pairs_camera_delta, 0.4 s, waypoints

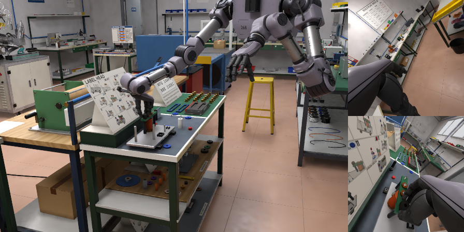R -156 -10 1663, 4 94 33, 55 -30 78, 25, tips 15 26 125, 22 66 125, 5 67 125, -12 43 56, -28 40 51. L 245 -137 1178, 1 100 9, 85 -6 53, 96, tips 15 12 123, 26 -105 124, 5 -106 125, -16 -106 122, -40 -102 103. Base. Camera 1424, -2 -95 -30

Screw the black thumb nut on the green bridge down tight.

R: position x=+1 y=+1 z=+1 rotation rx=-0.1 ry=-3.2 rz=-1.2 grip=+6 thumb thumb_x=-1 thumb_y=-3 thumb_z=+0 index index_x=+0 index_y=+4 index_z=+0 middle middle_x=+0 middle_y=+3 middle_z=+0 ring ring_x=+0 ring_y=+0 ring_z=+0 little little_x=+0 little_y=-1 little_z=+1 | L: position x=+1 y=+0 z=+0 rotation rx=+0.0 ry=+0.0 rz=-0.1 | base forward=+0 left=+0 turn_left=+0.0
